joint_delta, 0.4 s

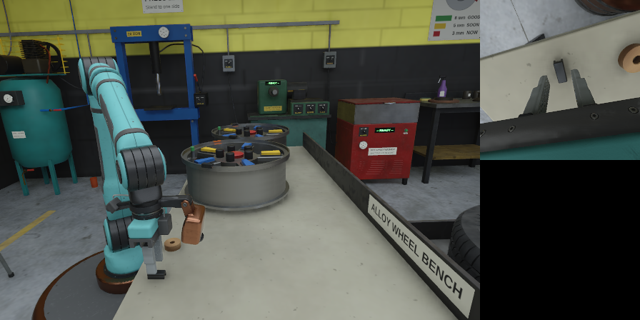R joints 119 -2 117 0 65 -57, -199 -478 41, 0 0 -100, 88 47 0, 34. Base. Camera -564 -932 435, 82 50 -28, 51 -86 -3

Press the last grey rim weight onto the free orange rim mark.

R499509519500470501500 B500500500
